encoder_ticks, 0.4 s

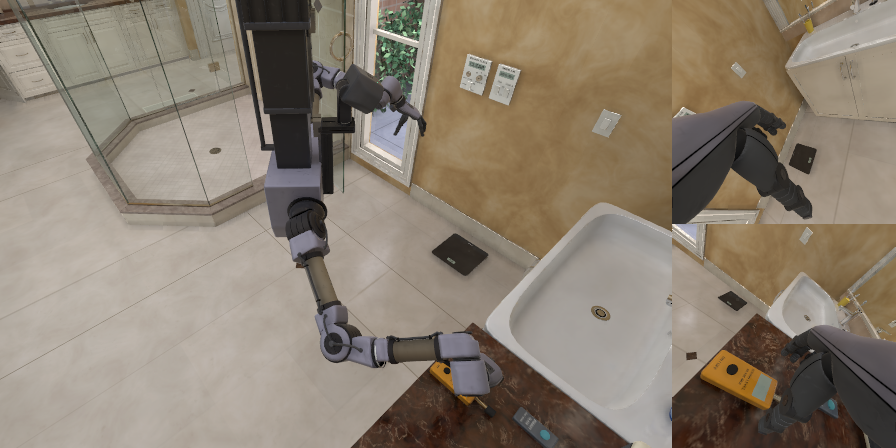R joints 32 64 79 86 -91 -43, 492 -592 1024, 0 0 -100, 78 63 0, 89, tips 15 -6 124, 25 99 126, 5 99 126, -15 99 122, -39 98 105. L joints 9 119 128 93 -51 44, 455 407 1192, 0 0 -100, -100 0 0, 96, tips 15 12 123, 26 -105 124, 5 -106 125, -16 -106 122, -40 -102 103. Torso joints 408. Base. Camera 135 -989 2004, 0 71 -70, 100 -1 -1
2409,2781,2951,3031,1018,1558,89,15,-6,124,25,99,126,5,99,126,-15,99,122,-39,98,105,2149,3403,3506,3111,1473,2552,96,15,12,123,26,-105,124,5,-106,125,-16,-106,122,-40,-102,103,408,0,0,2048

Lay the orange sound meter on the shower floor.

2260,2800,3030,3081,1131,1544,77,15,2,125,25,92,126,5,95,126,-15,93,122,-37,94,107,2149,3403,3506,3111,1473,2553,96,15,12,123,26,-105,124,5,-106,125,-16,-106,122,-40,-102,103,408,0,0,2048
